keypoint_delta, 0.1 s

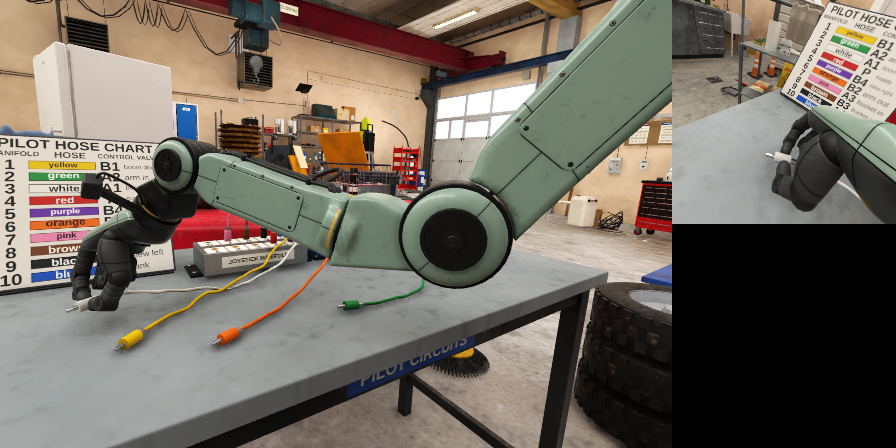R -349 222 460, -20 95 -24, -79 -1 62, 2, tips 22 40 128, 27 68 130, 8 55 74, -14 52 67. Camera 1100, 1 18 98, 100 -4 0

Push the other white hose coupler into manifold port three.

R507470521523510540530510534t503514493i500488493m500500501r499500499
